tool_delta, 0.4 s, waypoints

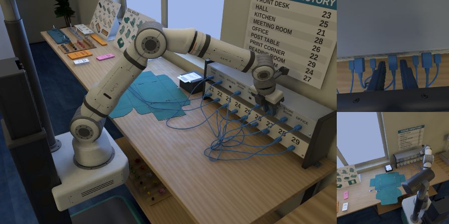R 389 579 900, 36 91 23, 54 0 -84, 25. Base. Camera 745, 0 55 84, 100 0 0

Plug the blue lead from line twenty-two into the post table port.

R494493478500500499500 B500500500
